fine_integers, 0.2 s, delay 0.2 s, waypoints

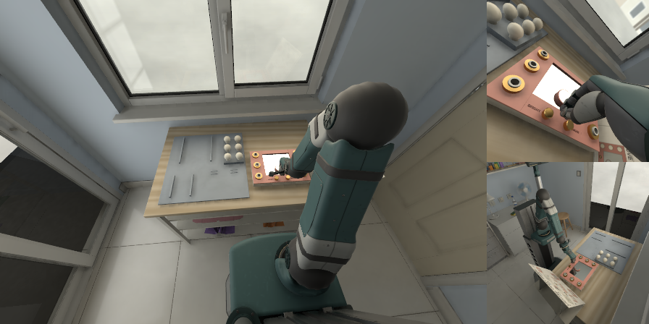R 460 -65 841, 0 -1 -100, 98 -19 0, 0, tips 15 48 123, 20 54 126, 5 47 124. Base. Head -5 52. Camera 15 166 1528, 61 -6 -79, -9 -100 0
45963,-6513,84101,24192,19943,-17,0,1455,4762,12267,1959,5436,12563,472,4724,12401,0,0,0,-898,9062

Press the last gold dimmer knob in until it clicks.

45939,-4460,82356,24043,20161,60,0,1770,6640,11379,1943,3882,11861,503,4297,12125,-5,0,5,-899,9061
